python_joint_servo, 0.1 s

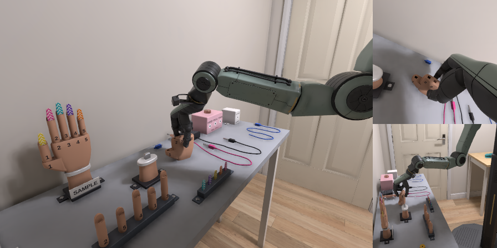R joints -58 21 82 -24 -75 41, 464 496 75, 0 0 -100, 95 30 0, 20, tips 20 29 149, 20 83 150, 8 52 90, -13 48 80. Torso joints 740. Base. Camera -157 622 349, 92 -21 -32, -23 -97 -2
arm.servo_j([-1.017, 0.358, 1.432, -0.421, -1.302, 0.724])
arm.gripper.move(0.020)
arm.move_thumb(0.020, 0.029, 0.149)
arm.move_index(0.020, 0.083, 0.150)
arm.move_middle(0.008, 0.052, 0.090)
arm.move_ring(-0.013, 0.048, 0.080)
torso.move(0.740)
base.move(0.000, 0.000, 0.000)

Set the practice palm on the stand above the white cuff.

arm.gripper.move(0.014)
arm.move_thumb(0.019, 0.032, 0.149)
arm.move_index(0.020, 0.078, 0.150)
